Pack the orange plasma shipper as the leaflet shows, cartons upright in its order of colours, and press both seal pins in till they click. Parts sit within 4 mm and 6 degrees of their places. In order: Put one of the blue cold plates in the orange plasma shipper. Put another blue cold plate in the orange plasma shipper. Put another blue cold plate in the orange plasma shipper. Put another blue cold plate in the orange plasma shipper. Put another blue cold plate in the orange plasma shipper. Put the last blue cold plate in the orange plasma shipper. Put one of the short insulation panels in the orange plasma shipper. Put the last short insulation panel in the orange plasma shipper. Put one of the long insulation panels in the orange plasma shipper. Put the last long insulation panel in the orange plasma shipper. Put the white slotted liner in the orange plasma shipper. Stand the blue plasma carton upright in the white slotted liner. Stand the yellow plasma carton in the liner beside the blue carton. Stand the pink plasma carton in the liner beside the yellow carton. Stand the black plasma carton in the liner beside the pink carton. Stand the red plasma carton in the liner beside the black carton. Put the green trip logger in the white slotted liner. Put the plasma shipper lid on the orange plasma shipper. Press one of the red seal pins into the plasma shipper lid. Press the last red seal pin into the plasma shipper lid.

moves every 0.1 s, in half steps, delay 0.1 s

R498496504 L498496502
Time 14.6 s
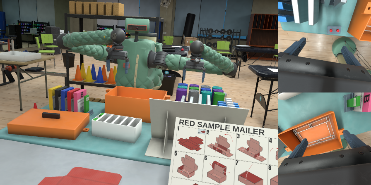C516 R469572617500600500406500535110e369534692 L592585637500600500406500535110e678574717

R500492502 L498492502
R500480502e510490492 L500480504e498480496
R500464504e508474492 L500464504e498464496
R498450504e508460492 L498450504e498452494
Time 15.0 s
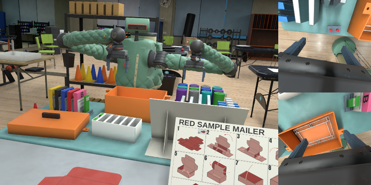C516 R469569616500600500406500535110e369533692 L592583637500600500406500535110e678573717

R498444504e510456492 L498442504e498448492
R498444502e512458492 L498444502e498450492
R500452502e512464492 L500450502e498454492
R500462502e510470492 L500460502e498460494
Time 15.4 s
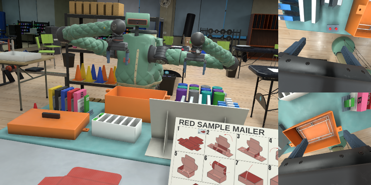C516 R469558617500600500406500535110e369522692 L592571637500600500406500535110e678563717

R498464502e508470492 L498464502e498462496
R498456504e508466492 L498456502e498456494
R498456504e508464492 L498456504e498452496
R498470504e508472492 L498470504e500460500
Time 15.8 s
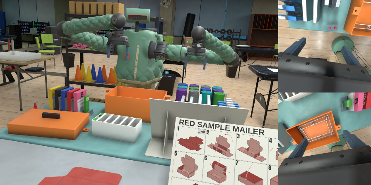C516 R469549616500600500406500535110e369514692 L592563637500600500406500535110e678554716

Le500476498
L500494502
hold
hold
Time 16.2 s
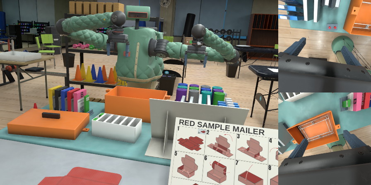C516 R469547616500600500406500535110e368510692 L592561637500600500406500535110e678549717

hold
hold
L498496504
hold
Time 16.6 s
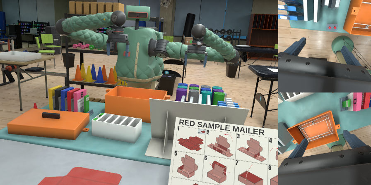C516 R469547617500600500406500535110e368509692 L592560637500600500406500535110e678549717

hold
L498498500500502500500
hold
L498496500500502500500
L498496500500504500500
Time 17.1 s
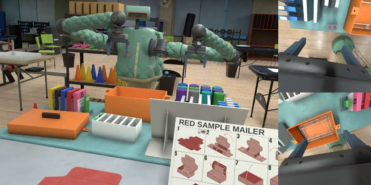C516 R469547616500600500406500535110e368509692 L592561637500600501407500536110e678549717

L498498500
L498498498500504500500
L498498498500504502500
L496498498500504502500
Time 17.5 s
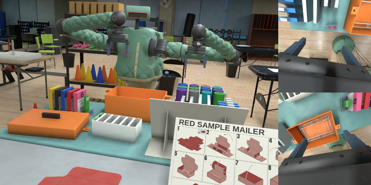C516 R469547617500600500406500535110e368509692 L592561636500600501408500538110e678549716

L496500498498506500500e494502490
L498500496498506500500e494504488
L498498496500506500500e494500488
L496498496500506500500e496494490
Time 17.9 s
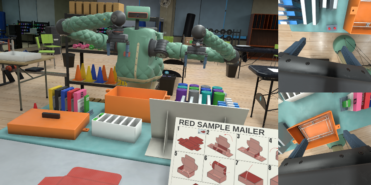C516 R469547616500600500406500535110e369510692 L591562634499600500409499542110e678550715

L496500494500508502500e494498490
L498500494500508502500e496498490
L498500494500506500500e496494490
L496500494500508500500e494494488
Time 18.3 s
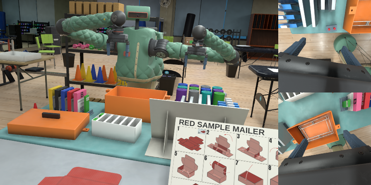C516 R469547616500600500406500535110e368509692 L591562633498600501412498547110e677550714

L496498494500508500500e492498486
L498500492500510500500
L498500492500510500500
L496500492500510502500
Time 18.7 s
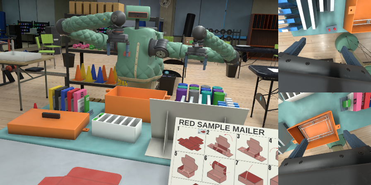C516 R469547616500600500406500535110e368509692 L591563630498600501415498553110e677550712

L496498492498510502500
Re510506492 L498500492498510500500e494498486
L498500490500510500500e492496484
L498500488500510500500e494492486
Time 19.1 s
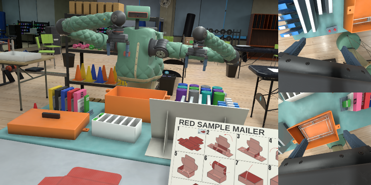C516 R469547617500600500406500535110e368509692 L590564628498600501419497559110e676550712

L498500490500510500500e496488490
L498500492500512500500e494488490
L498500490498512500500e496490490
L500500490498512500500e494490490
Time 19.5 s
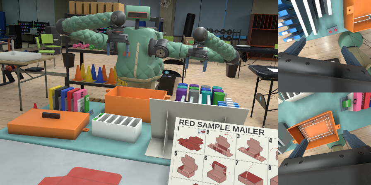C516 R469547616500600500406500535110e368509692 L590565625498600502424497565110e675549710

Re512508490 L502500490500512500500e496490488
L502498488500512500500e496484490
Re510506490 L500498488498512500500e496484490
L502502490498512500500e496486490
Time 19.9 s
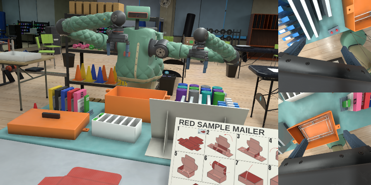C516 R469547616500600500406500535110e368509692 L591566621497600501432497573110e675548708

L504500490498512500500e496484492
L504500490500512500500e496480492
Re512508490 L504498488500512498500e496480490
L504498490500512498500
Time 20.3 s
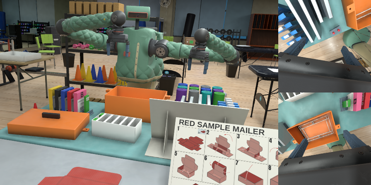C516 R469547617500600500406500535110e368510692 L592566619497600501438498578110e675548707

L506500486498514498500
L508502488498514500500
L510500490498512500500
L510498490500512498500
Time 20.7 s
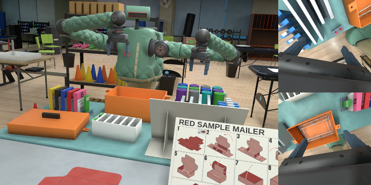C516 R469547616500600500406500535110e368510692 L593567616498600501445498584110e674547706

L510498492500514498500
L512500492498514498500
L514500492498512500500e500490498
Re512504490 L514500492500512500500e496500492
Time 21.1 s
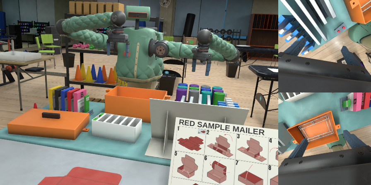C516 R469547617500600500406500535110e368510692 L596568613500600500454499589110e674546706

L514500492500512498500e492522484
L520504492502514496500e504432508
L522506486500516498500e506418512
L528500489498516498500e506432514
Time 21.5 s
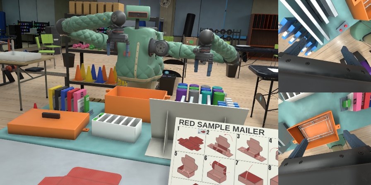C516 R469547616500600500406500535110e368510692 L598568611500600501460499592110e674548705

L534498493496516498500e506470510
L528500497498514498500
L520504494500512500500
L522506492500510500500e498532486
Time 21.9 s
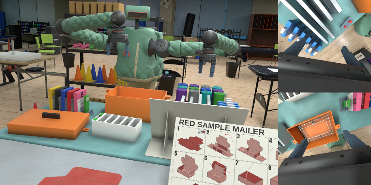C516 R469547617500600500406500535110e368510692 L603568608501600500470501596110e675535709

L522502494498510498500e500534490
L520500496498512498500e498528490
L520502496500510498500e498522490
L522502496500510500500e500520492
